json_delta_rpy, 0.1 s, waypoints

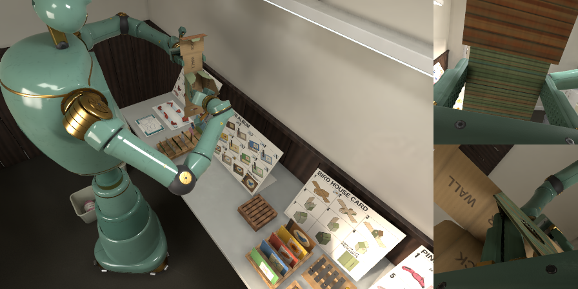R 417 -62 1353, -11 97 -21, -85 2 53, 1. L 439 -11 1465, 1 -98 18, -100 -1 -2, 81. Base. Camera 59 -878 1981, 36 59 -72, 89 -46 6

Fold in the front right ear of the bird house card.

{"right": {"position": {"x": 11.7, "y": -0.7, "z": -9.5}, "rotation": {"roll": 1.8, "pitch": 26.1, "yaw": 0.6}, "grip": 0.00}, "left": {"position": {"x": -0.7, "y": 0.5, "z": -2.2}, "rotation": {"roll": 0.5, "pitch": 0.2, "yaw": -0.4}, "grip": 0.64}, "base": {"forward": -0.4, "left": -0.2, "turn_left": 0.0}}
